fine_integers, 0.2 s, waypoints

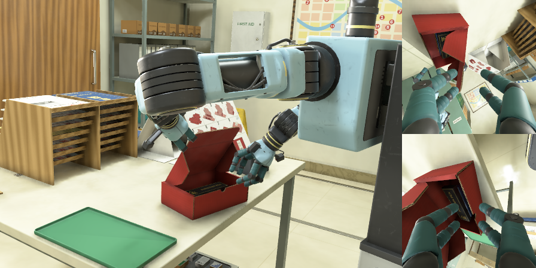R 373 -21 109, 52 29 -80, -84 33 -42, 35, tips 18 -25 131, 19 25 131, -19 25 131, -19 -25 131. L 448 176 248, 46 -71 -53, 85 19 49, 39, tips 18 28 131, 19 -28 131, -19 -27 131, -19 28 131. Base. Camera -336 911 516, 67 -70 -23, -72 -70 5
37333,-2124,10912,-15241,19922,-1109,3466,1838,-2537,13091,1857,2549,13104,-1857,2550,13097,-1857,-2524,13119,44834,17650,24782,15433,14768,-2245,3939,1848,2753,13082,1857,-2806,13080,-1857,-2740,13093,-1857,2782,13096,0,0,0

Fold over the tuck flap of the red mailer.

37884,-2056,10400,-17386,19690,-1113,3475,1837,-2468,13089,1857,2503,13094,-1857,2492,13089,-1857,-2532,13120,43368,12252,27787,17777,13711,-2471,3936,1848,2675,13080,1857,-2820,13081,-1857,-2672,13090,-1857,2816,13097,1,-7,-1
